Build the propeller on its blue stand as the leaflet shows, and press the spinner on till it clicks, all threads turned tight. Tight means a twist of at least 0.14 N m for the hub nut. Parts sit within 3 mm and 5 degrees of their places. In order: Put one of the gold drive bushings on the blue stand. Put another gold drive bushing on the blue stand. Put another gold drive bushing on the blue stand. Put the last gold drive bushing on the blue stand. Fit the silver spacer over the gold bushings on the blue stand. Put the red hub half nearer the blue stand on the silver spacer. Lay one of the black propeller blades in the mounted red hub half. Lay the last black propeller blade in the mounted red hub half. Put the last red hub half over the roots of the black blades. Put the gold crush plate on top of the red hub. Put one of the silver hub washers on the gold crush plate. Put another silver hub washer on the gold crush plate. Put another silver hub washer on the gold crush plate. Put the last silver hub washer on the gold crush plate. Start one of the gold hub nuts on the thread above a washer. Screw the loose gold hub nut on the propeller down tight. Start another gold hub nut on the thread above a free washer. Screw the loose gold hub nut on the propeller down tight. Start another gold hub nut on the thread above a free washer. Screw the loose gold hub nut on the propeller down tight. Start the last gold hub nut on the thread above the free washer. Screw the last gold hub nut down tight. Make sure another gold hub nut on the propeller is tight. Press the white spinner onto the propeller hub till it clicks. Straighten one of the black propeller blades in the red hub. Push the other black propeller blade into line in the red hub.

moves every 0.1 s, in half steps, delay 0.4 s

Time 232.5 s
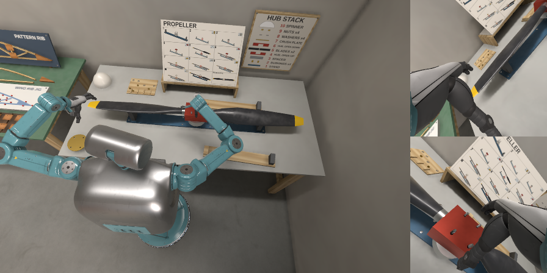C562 R497741434501600507503493600096t515478618i521615618m504617620e542724358 L341729413500600499473499404096t515536607i521370607m504370609e292702338

R521468425494484502500 L420580470498486501500
R515480445496490501500 L426584470498486501500
R508490472 L434590470498486501500
L442594474499488502500
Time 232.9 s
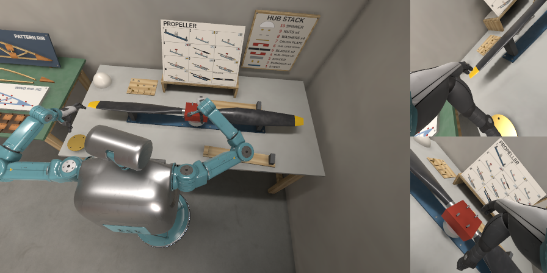C562 R502729414501600503488497599096t515478618i521615618m504617620e552716346 L322745407500600498482498402096t516536606i521370607m504370608e290705320

R500500500 L454598478499490502500
L468596483498492501500e499506498
L482576489
L493554496500498500500
